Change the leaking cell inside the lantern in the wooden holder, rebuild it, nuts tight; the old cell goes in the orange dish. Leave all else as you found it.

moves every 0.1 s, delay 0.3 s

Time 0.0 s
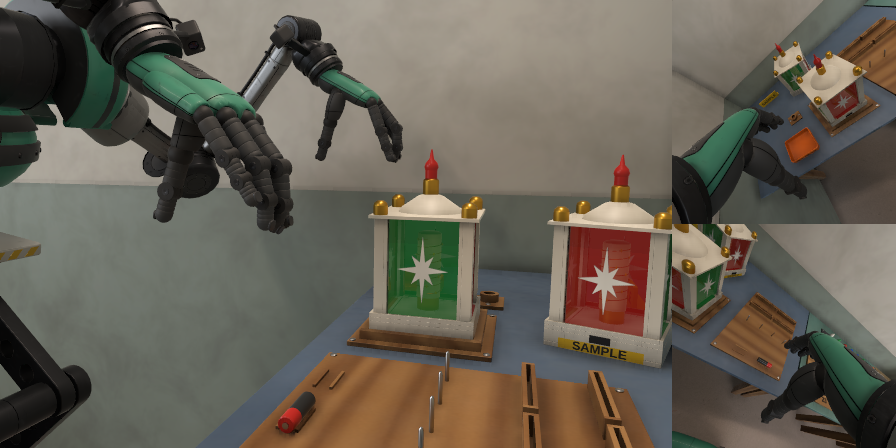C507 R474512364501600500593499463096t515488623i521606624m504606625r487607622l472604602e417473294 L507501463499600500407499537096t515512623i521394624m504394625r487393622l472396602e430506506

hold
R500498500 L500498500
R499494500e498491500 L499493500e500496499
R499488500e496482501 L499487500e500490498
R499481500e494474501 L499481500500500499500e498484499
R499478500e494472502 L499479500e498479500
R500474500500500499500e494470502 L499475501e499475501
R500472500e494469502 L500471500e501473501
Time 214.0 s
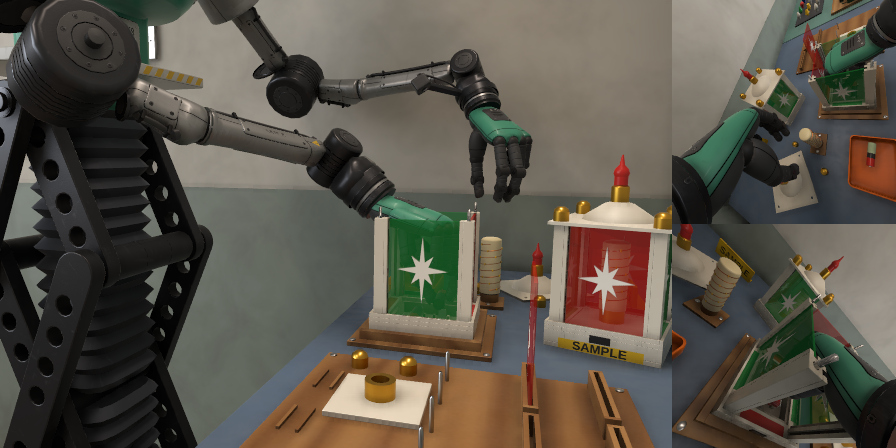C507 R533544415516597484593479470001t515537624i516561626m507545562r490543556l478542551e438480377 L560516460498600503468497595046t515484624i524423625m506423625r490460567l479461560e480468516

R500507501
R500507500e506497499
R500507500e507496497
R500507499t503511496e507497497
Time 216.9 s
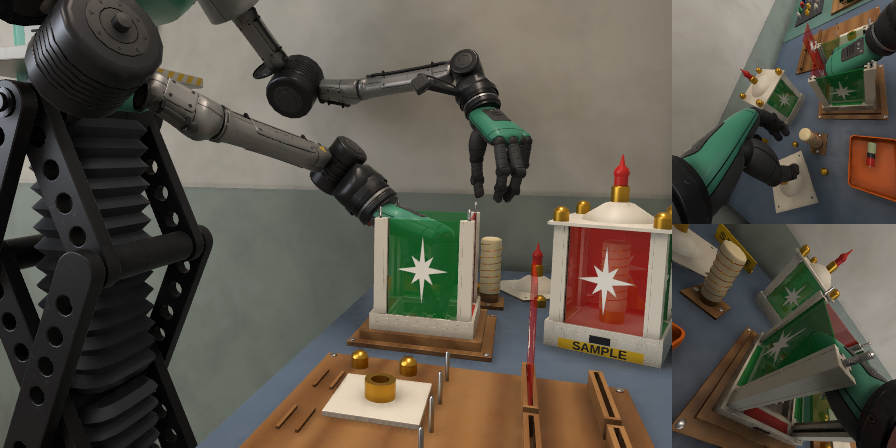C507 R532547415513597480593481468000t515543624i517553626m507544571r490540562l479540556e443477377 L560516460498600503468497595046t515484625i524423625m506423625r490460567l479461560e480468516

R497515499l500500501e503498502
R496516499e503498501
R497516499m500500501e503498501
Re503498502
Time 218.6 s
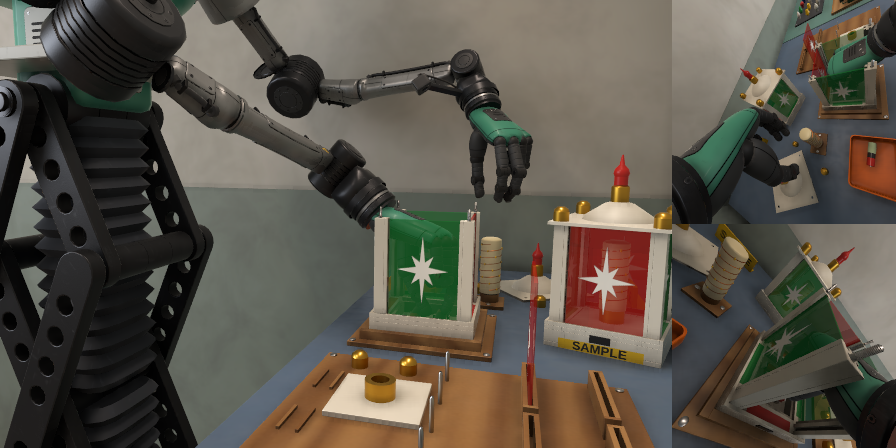C507 R532548414513597480593481468004t515533624i516560625m507544572r490539565l478540558e449473373 L560516460498600503468497595046t515484625i524423625m506423625r490460567l479461560e480468517

R501452499l501500501e505492484
R501450499e507491485
R501450500e508490488
R500451500e508491491
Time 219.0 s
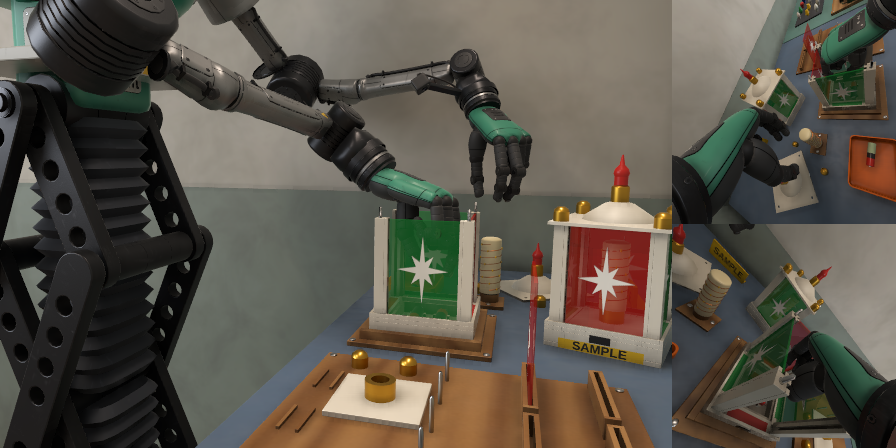C507 R531533414513597480593481468005t515533624i516561625m506544574r490540566l478539559e449473368 L560515460498600503468497595046t515484625i524423625m506423625r490460567l479461560e480468517

R500452499e509491493
R500462500e508492496
R500474500
R500486500
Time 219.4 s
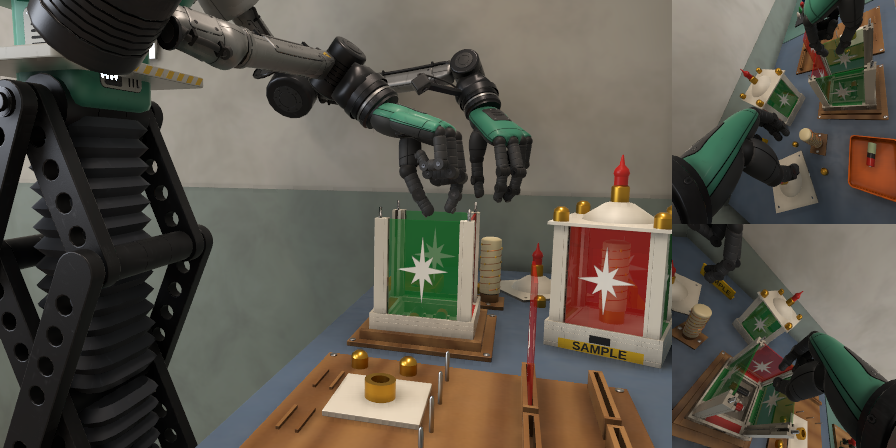C507 R532513414513597480593481468004t515533624i515560625m506544574r490540566l479539560e452469362 L560516460498600503468497595046t515484625i524423625m506423625r490460567l479461560e480468516

hold
hold
hold
Rt500499500i500502500m500500501
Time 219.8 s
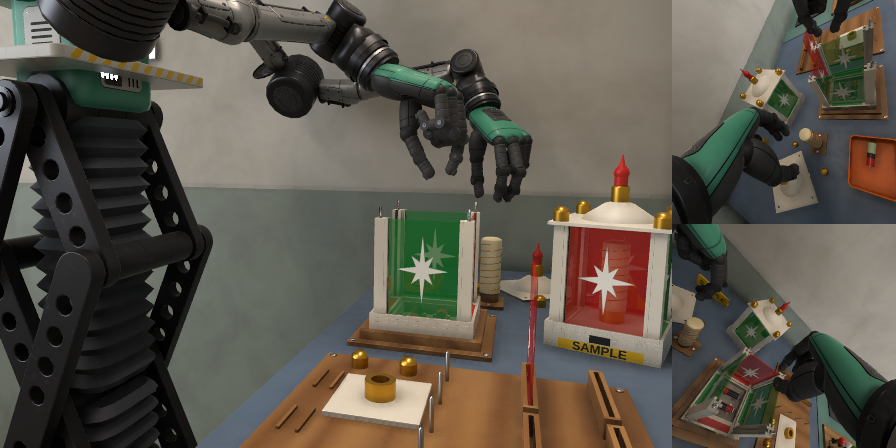C507 R532503414512597480593482468004t515533624i515560625m506544574r490540566l479539560e454467361 L560516460498600503468497595046t515484625i524423625m506423625r490460567l479461560e480468516

Rt500489502i500514502m499500512
Rt500474502i503529502m498510532
Rt500462499i506534500m498538546
Rt500466497i505529497m498559537
Ri506518496m502546517
Rm502528502
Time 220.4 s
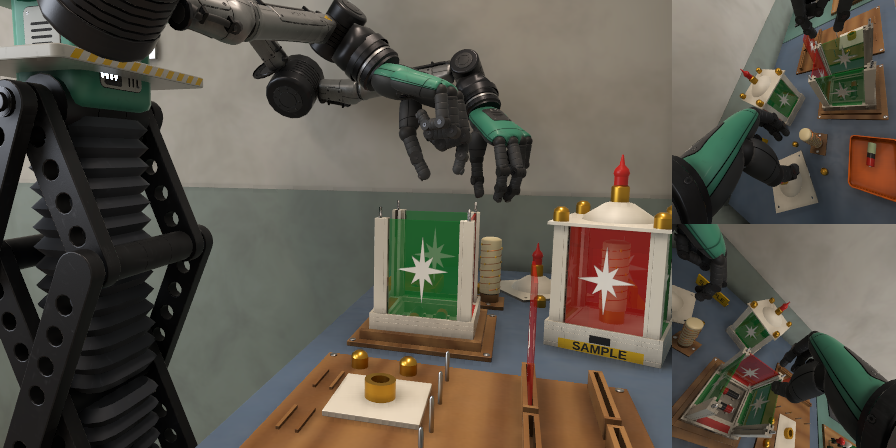C507 R532503414512597480593482468022t515522626i516575628m506544589r490540566l479539560e454467361 L560516460498600503468497595046t515484625i524423625m506423625r490460567l479461560e480468516

Ri502504499
Rm501506500
hold
hold
